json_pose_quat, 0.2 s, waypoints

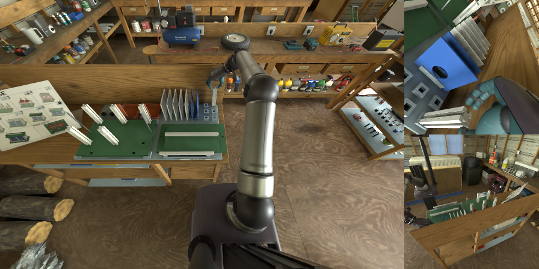R 742 72 186, 26 0 -97, 0 100 0, 36, tips 15 22 124, 24 72 125, 7 72 125, -10 41 66, -21 40 59. Base. Head 0 56. Camera 15 154 724, 56 0 -83, 0 -100 0
{"arm": {"position": [0.742, 0.072, 0.186], "rotation": [0.131, -0.002, 0.991, -0.001], "gripper": 0.036, "thumb": [0.015, 0.022, 0.124], "index": [0.024, 0.072, 0.125], "middle": [0.007, 0.072, 0.125], "ring": [-0.010, 0.041, 0.066], "little": [-0.021, 0.040, 0.059]}, "base": [0.000, 0.000, 0.000], "head": [0.000, 0.977]}

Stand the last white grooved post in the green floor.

{"arm": {"position": [0.742, 0.072, 0.167], "rotation": [0.131, -0.001, 0.991, -0.001], "thumb": [0.015, 0.021, 0.124], "ring": [-0.010, 0.041, 0.065]}}
